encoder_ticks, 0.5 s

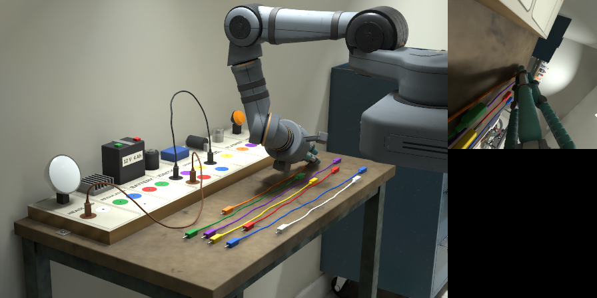R joints 27 -26 83 116 -117 74 31, 419 -341 26, -9 -88 -46, 84 -31 44, 14. Torso joints 877. Base. Camera -179 1340 585, 44 -85 -29, -89 -46 1
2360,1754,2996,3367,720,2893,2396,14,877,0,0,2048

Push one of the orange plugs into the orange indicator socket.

2339,1949,2643,3390,1036,2660,2027,0,877,0,0,2048
